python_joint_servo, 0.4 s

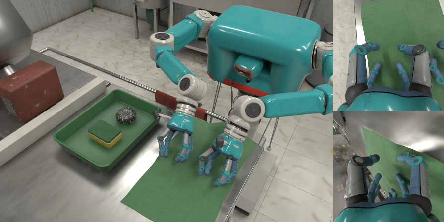R joints 99 26 -74 65 53 -60 -76, 713 -16 29, 74 14 -65, -59 61 -53, 56, tips 0 -34 123, 34 0 123, 0 35 123, -34 0 123. L joints 102 39 -83 70 -110 58 8, 716 118 29, 67 -9 -74, 42 -77 48, 57, tips 0 35 123, 35 0 124, 0 -36 123, -36 0 123. Torso joints 267. Camera 1172 270 672, -63 -42 -65, -55 83 0
right.servo_j([1.724, 0.452, -1.288, 1.129, 0.929, -1.056, -1.326])
right.gripper.move(0.056)
right.move_thumb(0.000, -0.034, 0.123)
right.move_index(0.034, 0.000, 0.123)
right.move_middle(0.000, 0.035, 0.123)
right.move_ring(-0.034, 0.000, 0.123)
left.servo_j([1.782, 0.686, -1.446, 1.215, -1.927, 1.012, 0.145])
left.gripper.move(0.057)
left.move_thumb(0.000, 0.035, 0.123)
left.move_index(0.035, 0.000, 0.124)
left.move_middle(0.000, -0.036, 0.123)
left.move_ring(-0.036, 0.000, 0.123)
torso.move(0.267)

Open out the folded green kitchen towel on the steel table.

right.servo_j([1.729, 0.287, -1.265, 0.705, 0.967, -0.861, -1.548])
right.gripper.move(0.061)
right.move_index(0.040, 0.000, 0.124)
right.move_middle(0.000, 0.039, 0.124)
right.move_ring(-0.035, 0.000, 0.123)
left.servo_j([1.766, 0.466, -1.398, 0.722, -1.818, 0.922, -0.172])
left.gripper.move(0.061)
left.move_thumb(0.000, 0.034, 0.123)
left.move_index(0.035, 0.000, 0.123)
left.move_middle(0.000, -0.040, 0.124)
left.move_ring(-0.039, 0.000, 0.124)
